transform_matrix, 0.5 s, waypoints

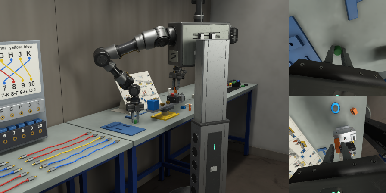R 344 8 174, -8 15 -98, -86 -51 -1, 24. L 164 400 15, 0 0 -100, -1 -100 0, 23. Base. Camera -1653 1040 613, 91 -36 -22, -37 -93 -1
right matrix: 0.504 -0.860 -0.083 0.344 -0.846 -0.510 0.151 0.008 -0.173 -0.006 -0.985 0.174; gripper: 0.024
left matrix: 1.000 -0.008 0.002 0.164 -0.008 -1.000 0.002 0.400 0.002 -0.002 -1.000 0.015; gripper: 0.023
base: 0.000 0.000 0.000

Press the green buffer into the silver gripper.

right matrix: 0.514 -0.853 -0.088 0.345 -0.840 -0.522 0.150 0.002 -0.174 -0.003 -0.985 0.203
left matrix: 1.000 0.013 0.002 0.179 0.013 -1.000 0.001 0.392 0.002 -0.001 -1.000 0.044; gripper: 0.001
